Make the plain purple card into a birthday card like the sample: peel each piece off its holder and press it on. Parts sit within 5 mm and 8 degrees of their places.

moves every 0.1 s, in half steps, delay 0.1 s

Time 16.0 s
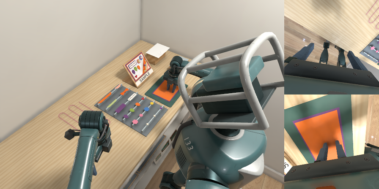C546 R553729483498600501581502442026e622680450 L471676337501600500529500596110e472635264

R462506452489498497500
R485516481496498500500
R498514497501500506500
R500508500507502508500
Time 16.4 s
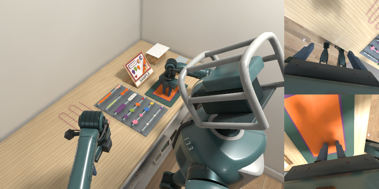C546 R546730475499600496582498443026e617679453 L471676337501600500529500596110e472635264

R500508500512500500500
R502508499514500492500
R502508499508500489500
R502506499499500489500
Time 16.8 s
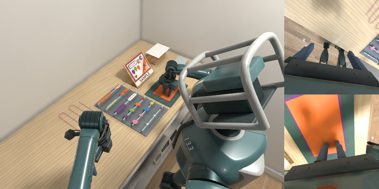C546 R546730475501600504582502443026e618679453 L471676337501600500529500596110e472635264

R503498501
R497490504496500497500
R471490523
R446496539
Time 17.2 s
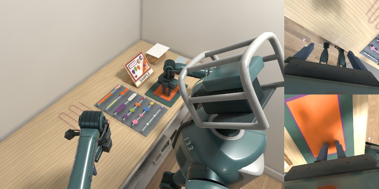C546 R546729476505600502582497443026e616677455 L471676337501600500529500596110e472635264

R457508533
R483514514
R500512500492500507500
R501506497486500512500
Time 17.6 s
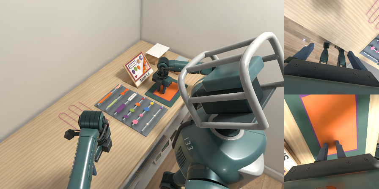C546 R538730481504600502582497443026e608672461 L471676337501600500529500596110e472635264

R502498499489500509500
R505490504
R525490537503500496500
R545498564506500494500
